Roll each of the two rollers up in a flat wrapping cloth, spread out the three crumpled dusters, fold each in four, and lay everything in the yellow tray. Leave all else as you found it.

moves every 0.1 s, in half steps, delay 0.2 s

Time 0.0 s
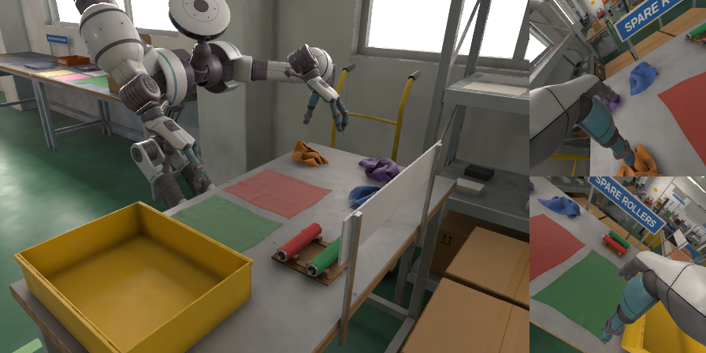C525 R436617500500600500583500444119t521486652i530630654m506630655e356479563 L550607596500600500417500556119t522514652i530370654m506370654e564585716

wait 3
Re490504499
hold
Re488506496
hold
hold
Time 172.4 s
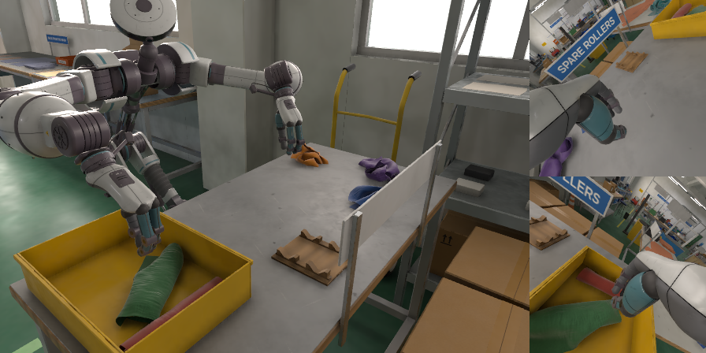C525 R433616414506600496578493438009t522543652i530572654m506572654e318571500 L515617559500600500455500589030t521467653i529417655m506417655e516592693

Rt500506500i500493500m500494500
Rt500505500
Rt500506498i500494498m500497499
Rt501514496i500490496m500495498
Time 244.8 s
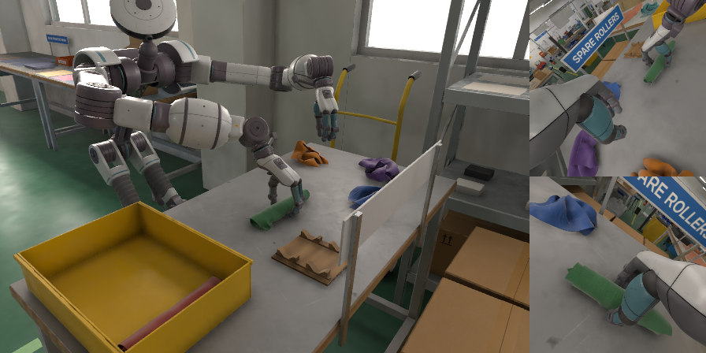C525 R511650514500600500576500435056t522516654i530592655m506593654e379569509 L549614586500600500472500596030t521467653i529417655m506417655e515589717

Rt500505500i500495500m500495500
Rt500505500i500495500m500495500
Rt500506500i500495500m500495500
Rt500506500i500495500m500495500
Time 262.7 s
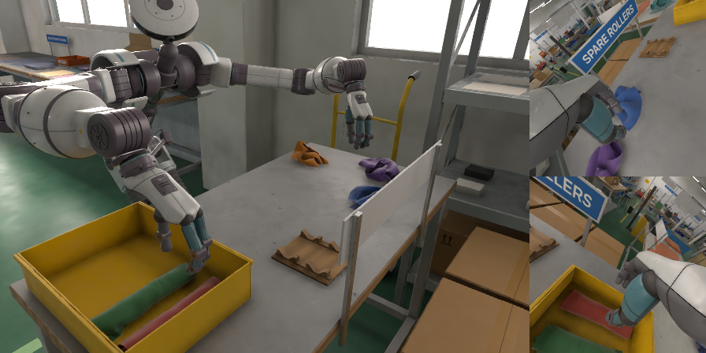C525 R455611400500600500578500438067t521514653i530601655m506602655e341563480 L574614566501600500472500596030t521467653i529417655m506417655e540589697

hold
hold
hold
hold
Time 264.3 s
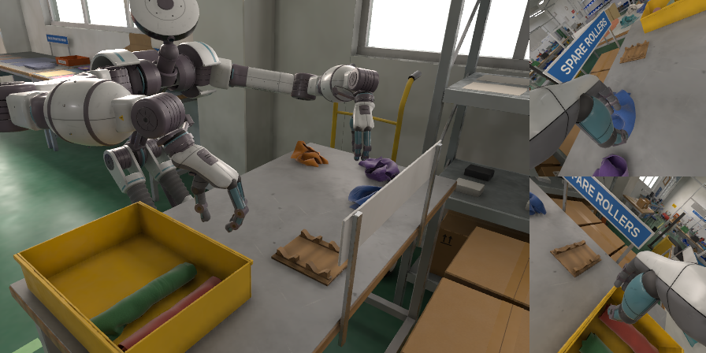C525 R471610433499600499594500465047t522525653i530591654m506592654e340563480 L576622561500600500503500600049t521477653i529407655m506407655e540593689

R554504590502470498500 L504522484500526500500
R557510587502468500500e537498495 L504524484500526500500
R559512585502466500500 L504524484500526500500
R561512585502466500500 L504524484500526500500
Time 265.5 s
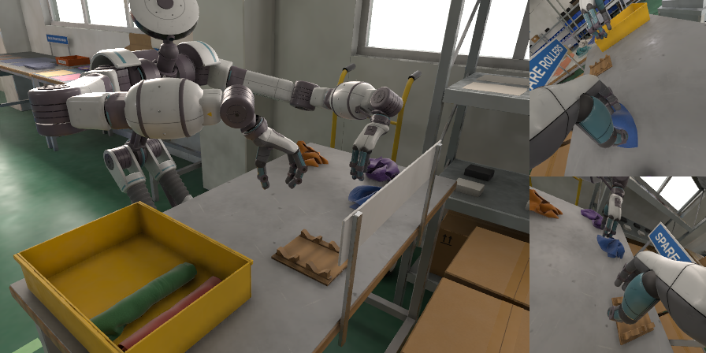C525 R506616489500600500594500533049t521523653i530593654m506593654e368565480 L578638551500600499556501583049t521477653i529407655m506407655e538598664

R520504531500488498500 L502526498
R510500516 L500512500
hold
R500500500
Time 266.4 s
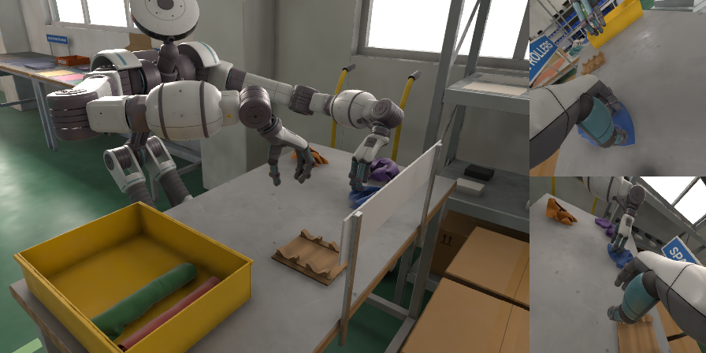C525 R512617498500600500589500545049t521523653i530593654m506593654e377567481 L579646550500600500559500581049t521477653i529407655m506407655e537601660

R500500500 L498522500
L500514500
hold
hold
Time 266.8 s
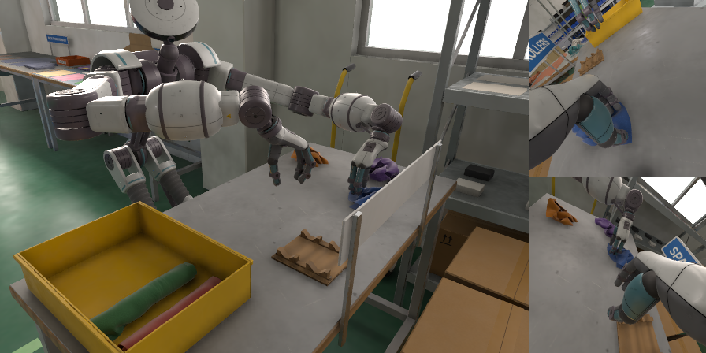C525 R512617498500600500589500545049t521523653i530593654m506593654e377567481 L579650550500600500559500581049t521477653i529408655m506407655e537603661

Li501499500
Lt500497500i501502500m500502500
L498506500t500494500i500505500m500505500
L498506498m500505500
L499506496t500495500i500505500m500505500
L499506496t500496500i500505500m500505500
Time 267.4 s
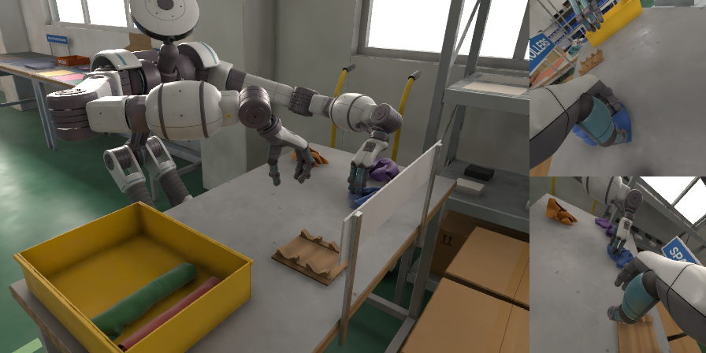C525 R512617498500600500589500545049t521523653i530593654m506593654e377567481 L578650550500600500559500581043t521474653i530410655m506410655e537603661

L497506495t500496500i500505500m500505500
Lt500496500i500505500m500506500
L498506498t500496500i500505500m500506500
L499506496t500495500i500505500m500506500
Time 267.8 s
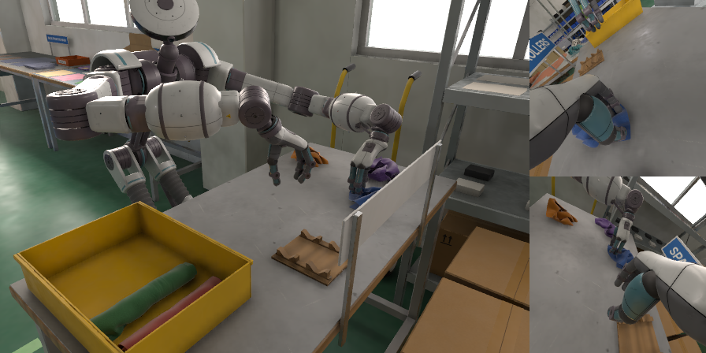C525 R512617498500600500589500545049t521523653i530593654m506593654e377567481 L578650549500600500559500581032t521469653i530416655m506417655e536603660

L497506495t500495500i500505500m500506500
L497506495t500495500i500505500m500506500
Lt500495500i500505500m500506500
L499506496t500495500i500505500m500506500
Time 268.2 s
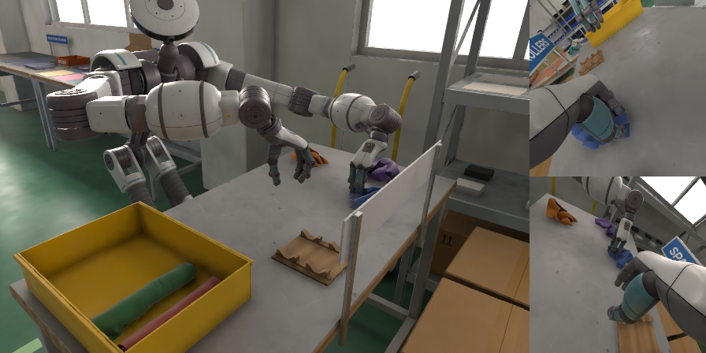C525 R512617498500600500589500545049t521523653i530593654m506593654e377567481 L577650549501600500559500581020t521464653i530423655m506424655e536603660

L499506496t500495500i500505500m500506500
L497506495t500495500i500505500m500506500
Lt500495500i500505500m500506499
L499506496t500494500i500505500m500506499
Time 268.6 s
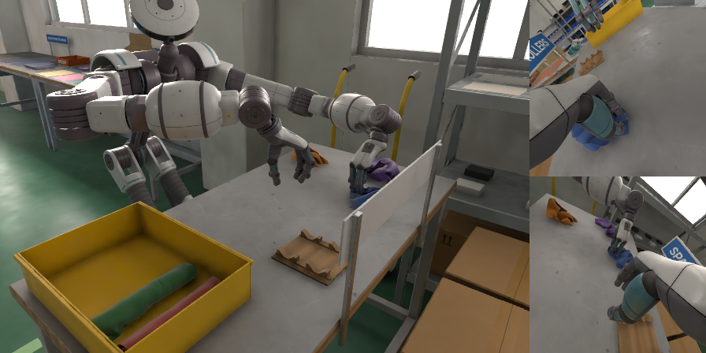C525 R512617498500600500589500545049t521523653i530593654m506593654e377567481 L577650548501600500559500581007t521458653i530429655m506432655e536603659

L499506496t501494500i500505500m500505500
L497506495t501493500i500506500
Lt501496499i500503499m500501499
L499506496t502484495i500510496m500505497
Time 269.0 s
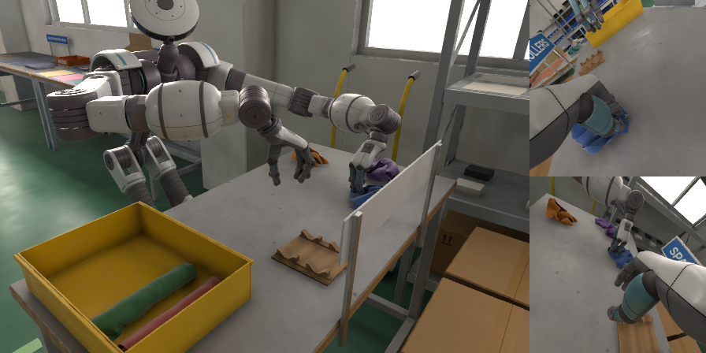C525 R512617498500600500589500545049t521523653i530593654m506593654e377567481 L576650547501600500559500581000t521455654i530434655m506438655e536603659

L499508496t503473490i499517493m501509496
L497506495t504466486i498523491m501511495
hold
hold
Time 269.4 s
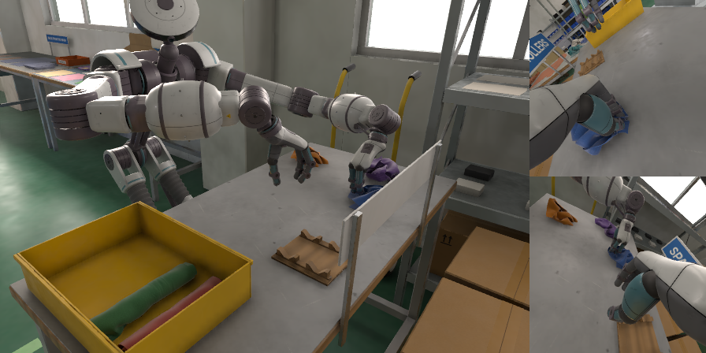C525 R512617498500600500589500545049t521523653i530593654m506593654e377567481 L576650546501600500559500581000t521454654i530435655m506440654e536603658

hold
hold
Lm502507496
hold
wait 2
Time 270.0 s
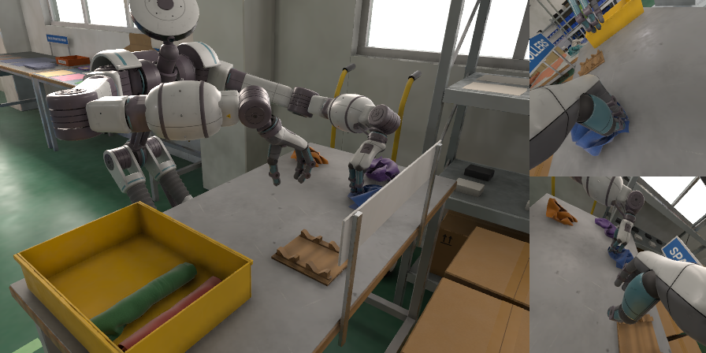C525 R512617498500600500589500545049t521523653i530593654m506593654e377567481 L576650546501600500559500581000t522454654i533437655m505442654e536603658

L499498504
L499486506m500508495
L497472508
L495458509
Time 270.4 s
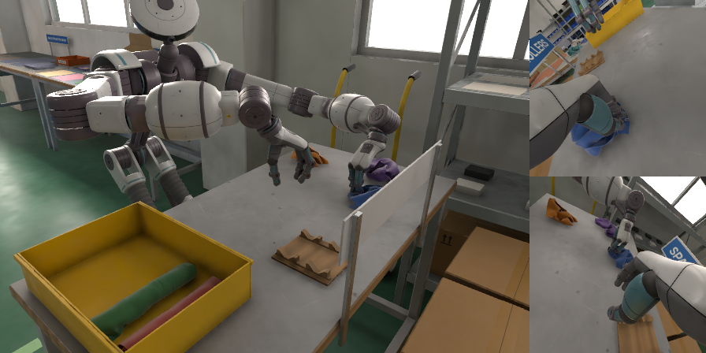C525 R512617498500600500589500545049t521523653i530593654m506593654e377567481 L575650547500600500559500581000t522454654i533437655m507442654e536603658

L492452511e508478515
L490452515e509478519
L489454521e508482527
L486460528500500502500e509488536
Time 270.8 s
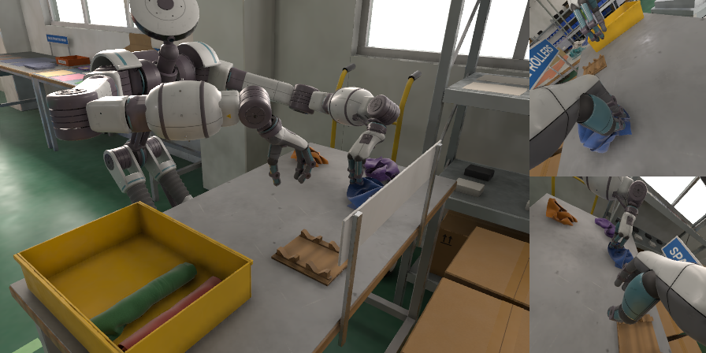C525 R512617498500600500589500545049t521523653i530593654m506593654e377567481 L574641548501600500559500581000t522454654i533437655m505442653e537600661

L485466536
L484476544
L482480546
L480484546
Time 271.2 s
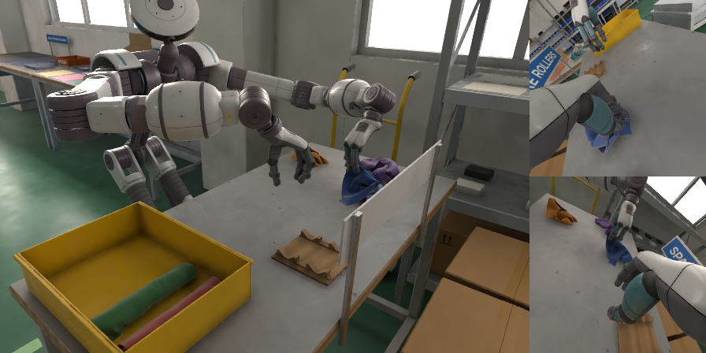C525 R512617498500600500589500545049t521523653i530593654m506593654e377568481 L571633555501600500559500581000t522454654i533437655m505442653e539598669

L480484546
L482484546
L484486542
L485490534
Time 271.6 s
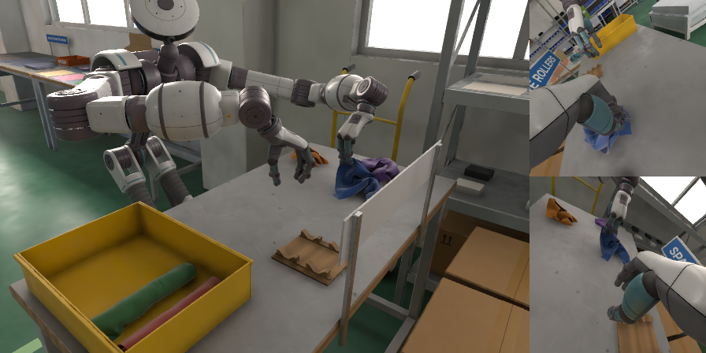C525 R512617498500600500589500545049t521523653i530593654m506593654e377568481 L567629564501600500559500581000t522454654i533437655m505442653e540598680

L491492525
L494494515
L497498508
L498500502
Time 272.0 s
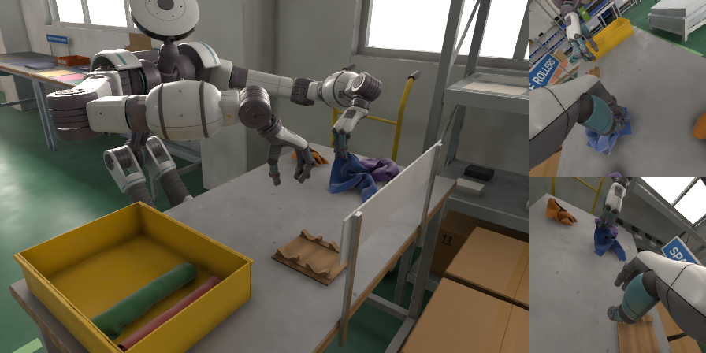C525 R512617498500600500589500545049t521523653i530593654m506593654e377568481 L564627571500600500559500581000t522454654i533437655m505442653e539598688

L500500500
hold
hold
L498484498e502488498
L497466494e505478493
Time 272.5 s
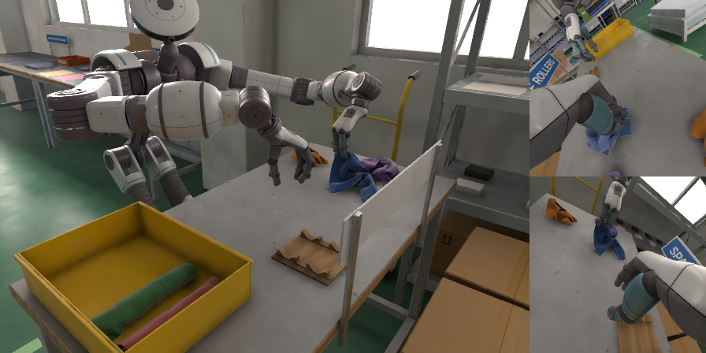C525 R512617498500600500589500545049t521523653i530593654m506593654e377568481 L564627572500600500559500581000t522454654i533437655m505442653e539598689

Re502492500 L496444487e506472485
L494434485e507468477
L494420483
L492416483
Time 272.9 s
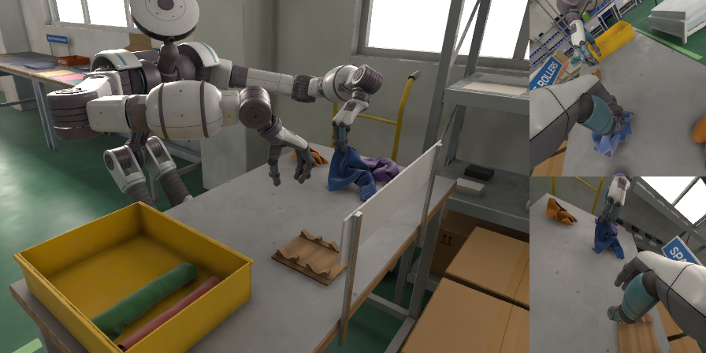C525 R512617498500600500589500545049t521523653i530593654m506593654e377567481 L563621570500600500559500581000t522454654i533437655m505442653e540595688

L493414481
L493412481
L489412480e502456470
L483414479e502452468
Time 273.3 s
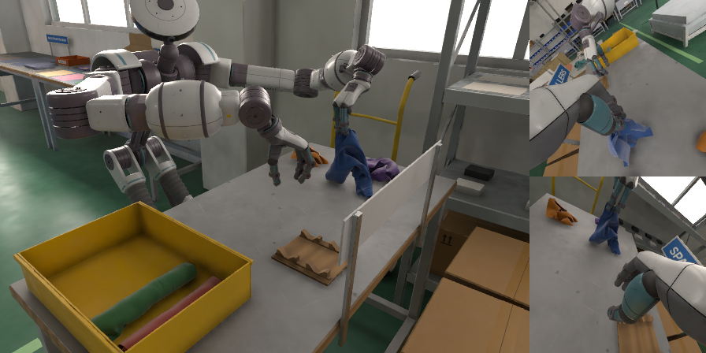C525 R512617498500600500589500545049t521523653i530593654m506593654e377566481 L562604567500600500559500581000t522454654i533437655m505442653e541587682

L479416479e500456470
L475418478e499460465
L475416478e499452465
L475420478
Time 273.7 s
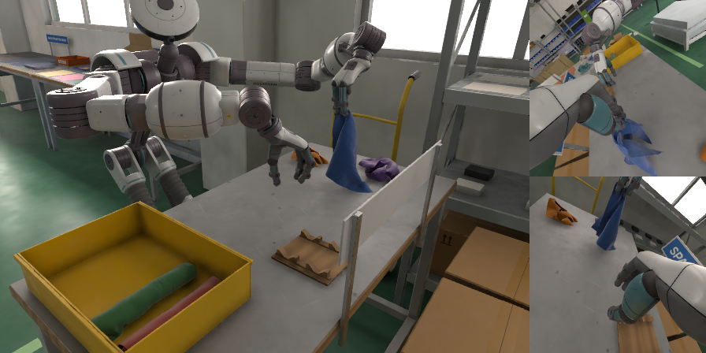C525 R512617498500600500589500545049t521523653i530593654m506593654e377566481 L559586563500600500559500581000t522454654i533437655m505442653e542578675

L476430481
L480440483
L486456488
L491470493
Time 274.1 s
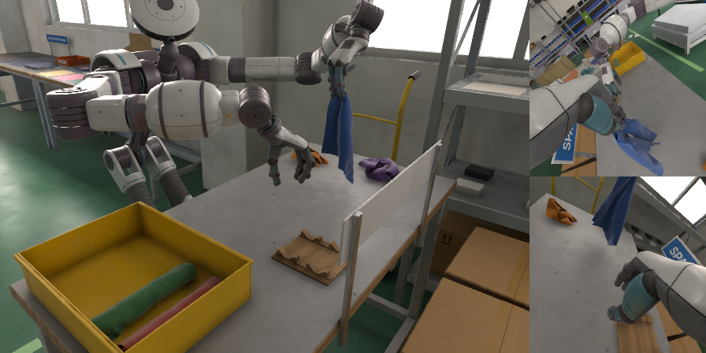C525 R512617498500600500589500545049t521523653i530593654m506593654e377566481 L553568558500600500559500581000t522454654i533437655m505442653e541569668

L495484495
hold
hold
hold
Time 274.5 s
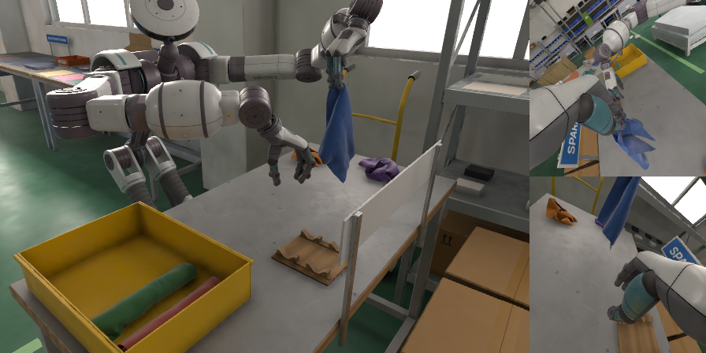C525 R512617498500600500589500545049t521523653i530593654m506593654e377566481 L551562556500600500559500581000t522454654i533437655m505442653e541565664

hold
hold
hold
hold
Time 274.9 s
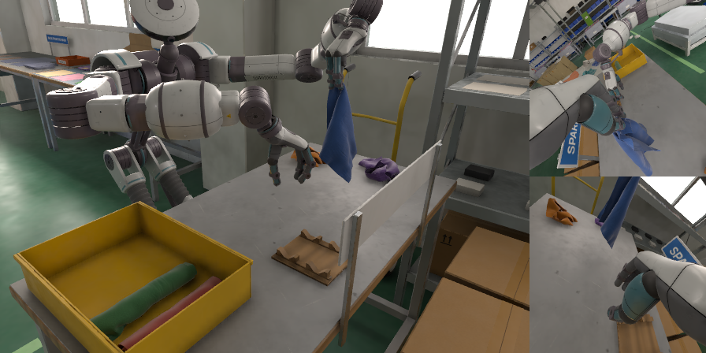C525 R512617498500600500589500545049t521523653i530593654m506593654e377566481 L551562556500600500559500581000t522454654i533437655m505442653e541566664

hold
hold
hold
hold
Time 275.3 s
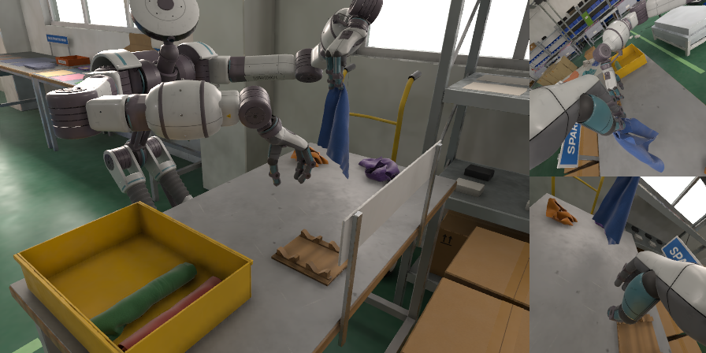C525 R512617498500600500589500545049t521523653i530593654m506593654e377566481 L551562556500600500559500581000t522454654i533437655m505442653e541566664

hold
hold
hold
hold
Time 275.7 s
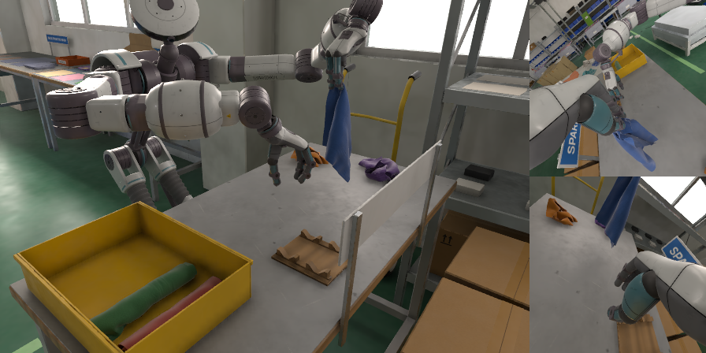C525 R512617498500600500589500545049t521523653i530593654m506593654e377566481 L551562556500600500559500581000t522454654i533437655m505442653e541566664

hold
hold
hold
hold
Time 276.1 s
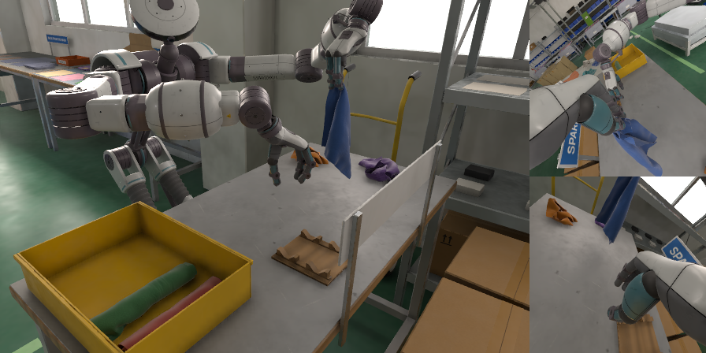C525 R512617498500600500589500545049t521523653i530593654m506593654e377566481 L551562556500600500559500581000t522454654i533437655m505442653e541566664

hold
hold
hold
hold
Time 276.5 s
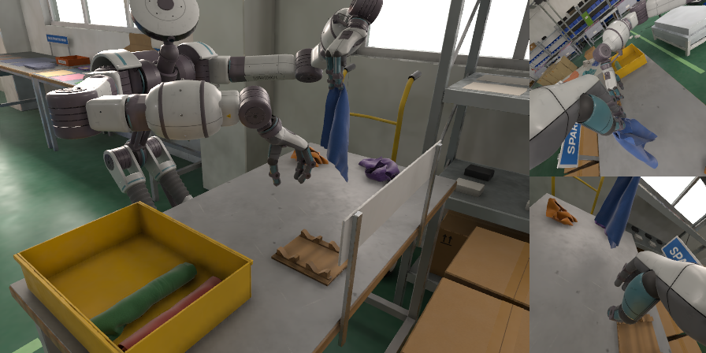C525 R512617498500600500589500545049t521523653i530593654m506593654e377566481 L551562556500600500559500581000t522454654i533437655m505442653e541566664

hold
hold
hold
hold
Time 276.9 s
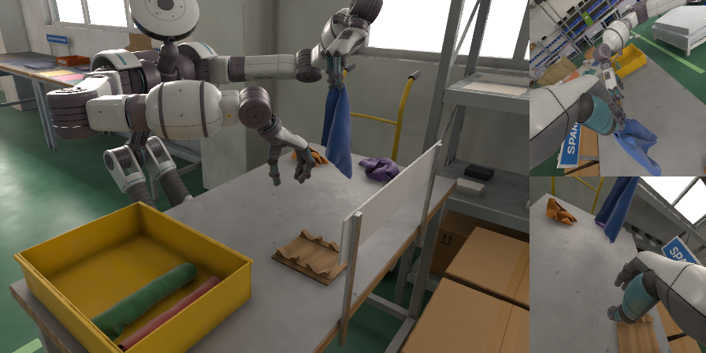C525 R512617498500600500589500545049t521523653i530593654m506593654e377566481 L551562556500600500559500581000t522454654i533437655m505442653e541566664

hold
hold
hold
hold
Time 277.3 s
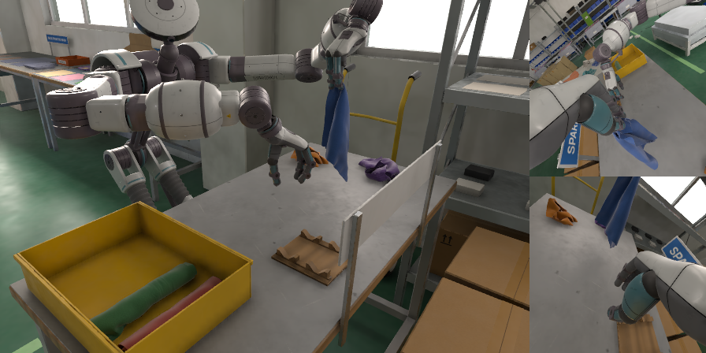C525 R512617498500600500589500545049t521523653i530593654m506593654e377566481 L551562556500600500559500581000t522454654i533437655m505442653e541566664

hold
hold
hold
hold
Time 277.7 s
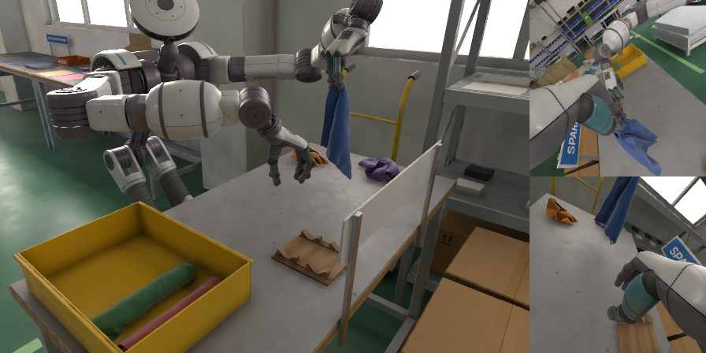C525 R512617498500600500589500545049t521523653i530593654m506593654e377566481 L551562556500600500559500581000t522454654i533437655m505442653e541566664

hold
hold
hold
hold
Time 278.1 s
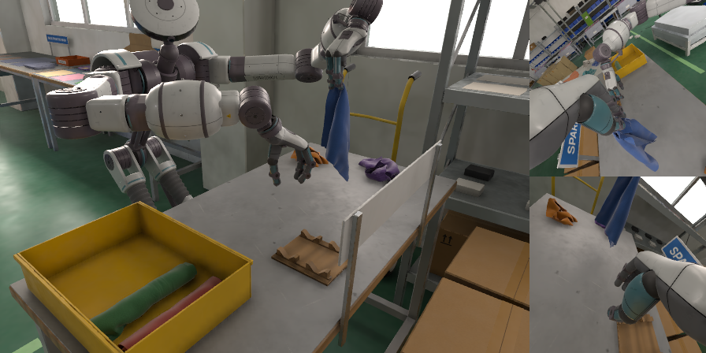C525 R512617498500600500589500545049t521523653i530593654m506593654e377566481 L551562556500600500559500581000t522454654i533437655m505442653e541566664

hold
hold
hold
hold
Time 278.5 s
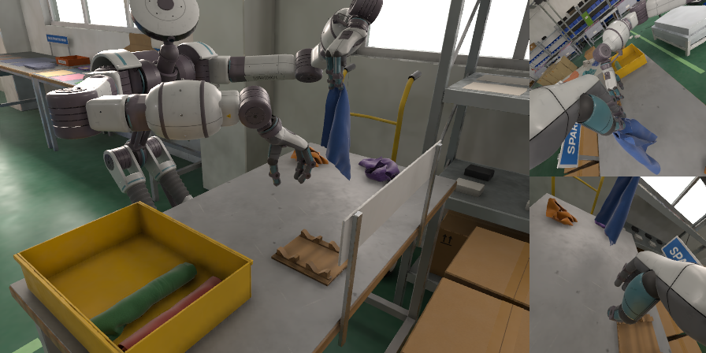C525 R512617498500600500589500545049t521523653i530593654m506593654e377566481 L551562556500600500559500581000t522454654i533437655m505442653e541566664

hold
hold
hold
hold
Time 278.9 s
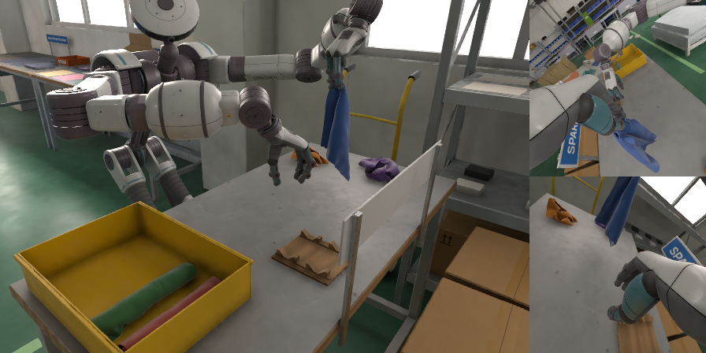C525 R512617498500600500589500545049t521523653i530593654m506593654e377566481 L551562556500600500559500581000t522454654i533437655m505442653e541566664

hold
hold
hold
hold
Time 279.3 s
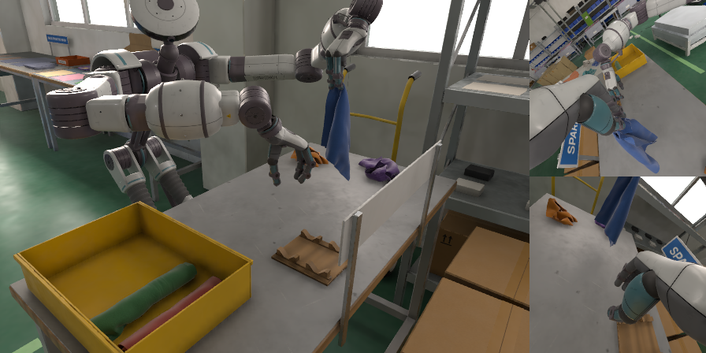C525 R512617498500600500589500545049t521523653i530593654m506593654e377566481 L551562556500600500559500581000t522454654i533437655m505442653e541566664

hold
hold
hold
hold
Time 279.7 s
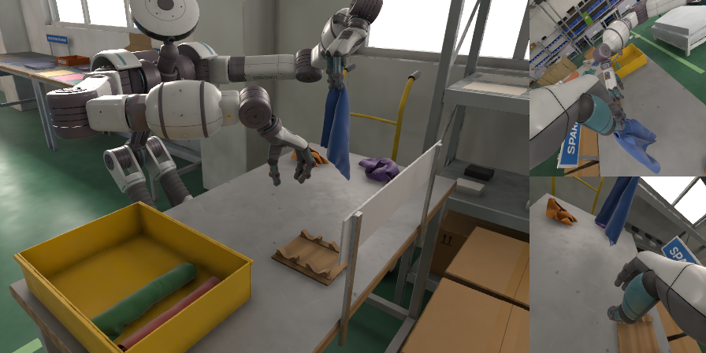C525 R512617498500600500589500545049t521523653i530593654m506593654e377566481 L551562556500600500559500581000t522454654i533437655m505442653e541566664

hold
hold
hold
hold
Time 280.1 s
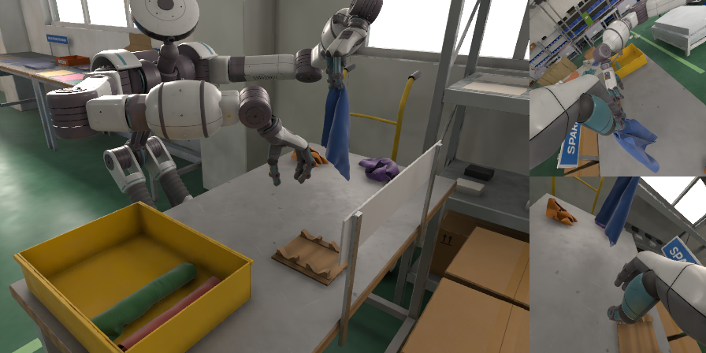C525 R512617498500600500589500545049t521523653i530593654m506593654e377566481 L551562556500600500559500581000t522454654i533437655m505442653e541566664

hold
hold
hold
hold
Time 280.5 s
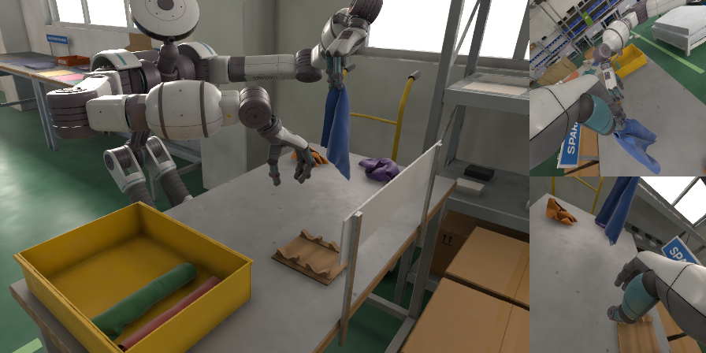C525 R512617498500600500589500545049t521523653i530593654m506593654e377566481 L551562556500600500559500581000t522454654i533437655m505442653e541566664

hold
hold
hold
hold
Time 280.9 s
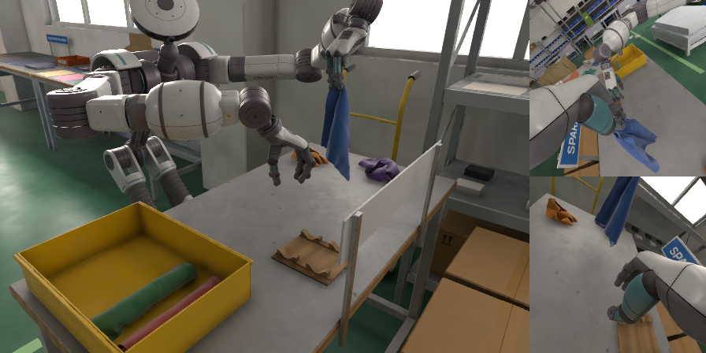C525 R512617498500600500589500545049t521523653i530593654m506593654e377566481 L551562556500600500559500581000t522454654i533437655m505442653e541566664

hold
hold
hold
hold
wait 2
